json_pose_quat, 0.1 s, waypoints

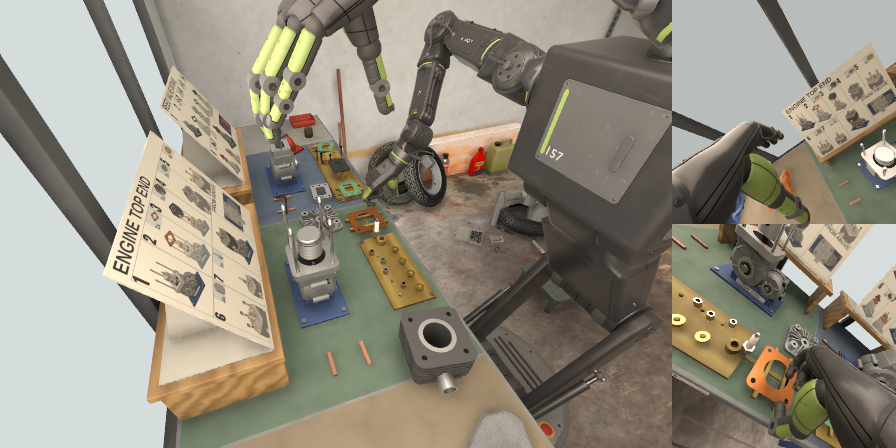R 285 -359 55, 0 1 -100, 100 -1 0, 22, tips 16 20 107, 17 70 107, 6 44 74, -10 40 66, -21 39 59. L 529 26 508, 0 0 -100, -100 0 0, 96, tips 15 12 123, 21 -106 124, 4 -106 125, -13 -107 122, -28 -104 102. Base. Camera 610 320 623, -20 -73 -65, -95 30 -4
{"right": {"position": [0.285, -0.359, 0.055], "rotation": [0.005, -0.710, -0.704, -0.002], "gripper": 0.022, "thumb": [0.016, 0.020, 0.107], "index": [0.017, 0.070, 0.107], "middle": [0.006, 0.044, 0.074], "ring": [-0.010, 0.040, 0.066], "little": [-0.021, 0.039, 0.059]}, "left": {"position": [0.529, 0.026, 0.508], "rotation": [0.000, -0.707, 0.708, 0.001], "gripper": 0.096, "thumb": [0.015, 0.012, 0.123], "index": [0.021, -0.106, 0.124], "middle": [0.004, -0.106, 0.125], "ring": [-0.013, -0.107, 0.122], "little": [-0.028, -0.104, 0.102]}, "base": [0.000, 0.000, 0.000]}

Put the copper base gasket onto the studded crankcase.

{"right": {"position": [0.286, -0.358, 0.034], "rotation": [0.008, -0.711, -0.704, -0.005], "gripper": 0.012, "thumb": [0.017, 0.028, 0.104], "index": [0.018, 0.062, 0.105], "middle": [0.007, 0.044, 0.072], "ring": [-0.010, 0.040, 0.064]}, "left": {"position": [0.529, 0.025, 0.508], "rotation": [0.000, -0.707, 0.708, 0.000]}}
